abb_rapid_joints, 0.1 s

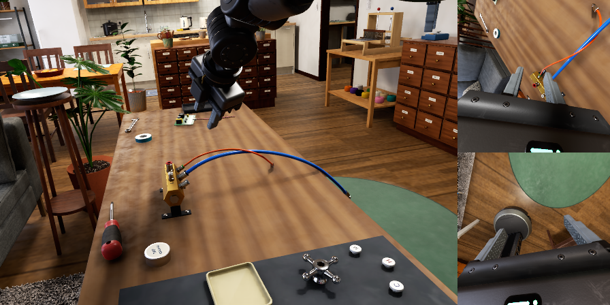R joints -24 135 34 112 -74 37 140, 434 -415 297, 0 0 -100, 0 -100 0, 110. L joints 107 36 -119 70 -34 14 26, 771 291 185, 56 -34 -75, -74 20 -64, 40. Torso joints 670. Camera 356 834 379, 52 -77 -38, -84 -54 -6
T_ROB_R: MoveAbsJ [-24.1,134.6,34.4,112.3,-74.3,37.2,140.3], vmax, fine, tool0;
T_ROB_R: g_MoveTo 110.0;
T_ROB_L: MoveAbsJ [106.9,35.6,-118.8,69.7,-34.4,13.5,26.2], vmax, fine, tool0;
T_ROB_L: g_MoveTo 39.8;
Set_torso [670.2];

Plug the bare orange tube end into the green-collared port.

Stop;
